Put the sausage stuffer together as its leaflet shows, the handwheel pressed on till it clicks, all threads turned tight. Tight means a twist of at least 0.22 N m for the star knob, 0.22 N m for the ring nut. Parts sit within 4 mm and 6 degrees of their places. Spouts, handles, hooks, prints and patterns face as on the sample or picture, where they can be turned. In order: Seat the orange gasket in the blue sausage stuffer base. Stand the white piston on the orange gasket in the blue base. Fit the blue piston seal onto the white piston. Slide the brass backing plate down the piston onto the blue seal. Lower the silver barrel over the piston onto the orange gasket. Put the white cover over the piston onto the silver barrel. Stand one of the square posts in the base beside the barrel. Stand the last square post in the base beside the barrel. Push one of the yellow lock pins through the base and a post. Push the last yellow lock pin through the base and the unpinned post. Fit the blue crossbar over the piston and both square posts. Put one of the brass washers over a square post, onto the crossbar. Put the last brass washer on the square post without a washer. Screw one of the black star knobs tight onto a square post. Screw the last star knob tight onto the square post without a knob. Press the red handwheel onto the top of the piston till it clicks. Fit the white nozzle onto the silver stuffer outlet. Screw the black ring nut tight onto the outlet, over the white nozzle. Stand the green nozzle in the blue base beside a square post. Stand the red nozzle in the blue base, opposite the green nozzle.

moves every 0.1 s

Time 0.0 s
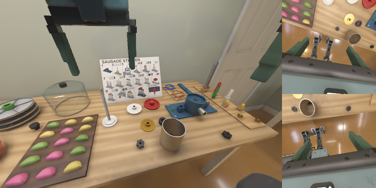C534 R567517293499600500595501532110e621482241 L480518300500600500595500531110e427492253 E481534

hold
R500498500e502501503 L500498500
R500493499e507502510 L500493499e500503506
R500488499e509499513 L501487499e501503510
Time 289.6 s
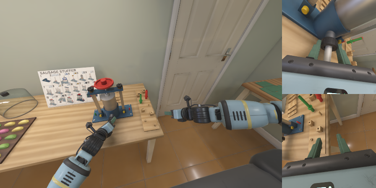C540 R545624349459569559591526533044e627547285 L450635345509541591581444517044e412621225 E488540

L500502500492500538500e502494523
L499502500492500538500
L499501500492500537500
L499501500492500538500
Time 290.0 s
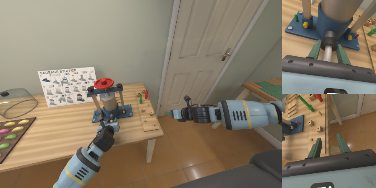C540 R545624349459569559591526533044e627547285 L450636345483549585598499521044e415618234 E488540

L499501500492500538500e512493524
L499501500492500537500
L499501500492500537500
L499501500492500538500
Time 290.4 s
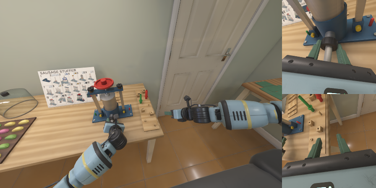C540 R545624349459569559591526533044e627547285 L449636345456542580582554517044e420616244 E488540

L499500500492499538500e514492520
L500500500492499534500
L500500500494499527500
L500500500496499518500
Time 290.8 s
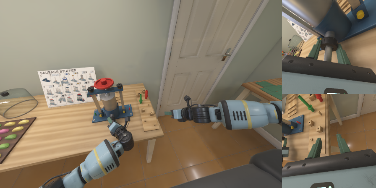C540 R545623349459569559591526533044e627547285 L449635345440525576549586510044e425613251 E488540

L500501500498499509500
hold
hold
L501501500500500499512
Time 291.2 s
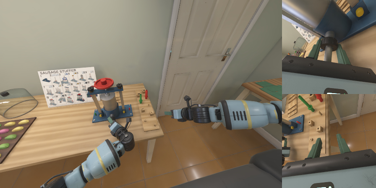C540 R545623349459569559591526533044e627547285 L449635345439523576545589509045e426612251 E488540

hold
L500500500
hold
L500500500501499497500
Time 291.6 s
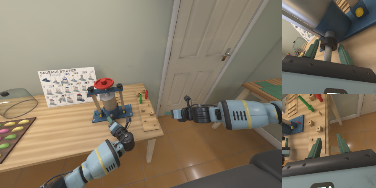C540 R545623349459569559591526533044e627547285 L449636345439524576546588509056e426613251 E488540

L500501500503500484500
L501501500506500471500e488504489
L500501500508500464500
L501501500508500463500
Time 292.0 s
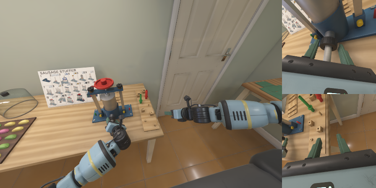C540 R545624349459569559591526533044e627547285 L449636345453540579579559517056e423614247 E488540

L501501500508500463500
L501500501508500463500e484506481
L501501501508500463500
L501500500508501463500
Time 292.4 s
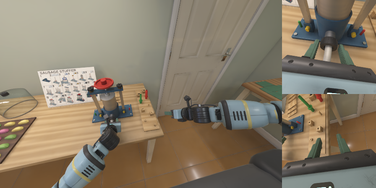C540 R545623349459569559591526533044e628547285 L450636345479550584598506521056e417617238 E488540

L501500500508501463500
L501500500508500463500e489504477
L502500500508500463500
L501499500508500463500
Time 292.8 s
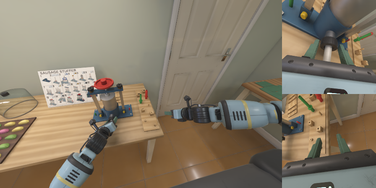C540 R545624349459569559591526533044e627547285 L451636345507543590585450518056e412620228 E488540

L501500500508500463500
L501499500508501464500
L501499500507501470500
L500499500506500477482
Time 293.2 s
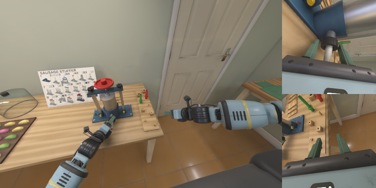C540 R545624349459569559591526533044e627547285 L451635345524525594550414510056e412622221 E488540

L500499500503500487500
L500500500501500496500
hold
L500501500499500503500
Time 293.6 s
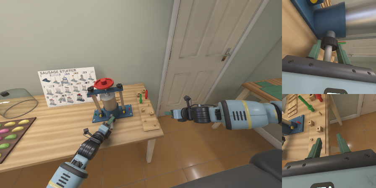C540 R545624349459569559591526533044e627547285 L451635345526521594544410508045e413622220 E488540

L500502500496500516492e497498506
L500502500494500530500
L500502500492500536500
L499502500492500538500
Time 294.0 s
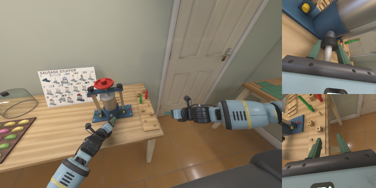C540 R545624349459569559591526533044e627547285 L450635345512539591577439516045e412621224 E488540

L499502500492500538500e501494522
L499502500492500537500
L499502500492500537500
L499501500492500537500e509494525
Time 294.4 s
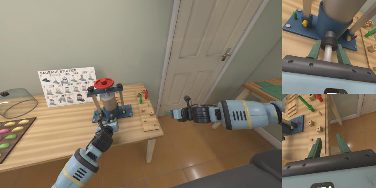C540 R545624349459569559591526533044e627547285 L450636345486549586598492520045e414619233 E488540

L499501500491500538500
L499501500491500538500
L499501500492500537500
L499501500492499537500e514492521
